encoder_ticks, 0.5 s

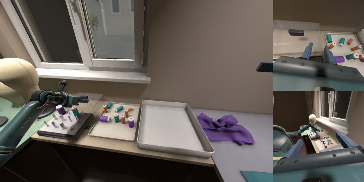R joints 14 52 67 138 -50 83 -4, 235 -274 430, 58 81 -7, 81 -57 17, 110. L joints 43 41 -22 88 -119 65 -12, 640 283 143, 70 -37 -61, -47 -88 0, 39. Torso joints 319. Base. Camera 119 -9 492, 86 -9 -50, -10 -99 0
2212,2645,2806,3613,1476,2997,2004,110,2535,2510,1802,3050,689,2782,1916,39,319,0,0,2048

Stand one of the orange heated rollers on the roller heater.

2212,2645,2806,3613,1476,2997,2004,110,2549,2399,1703,3072,537,2774,2050,39,319,0,0,2048
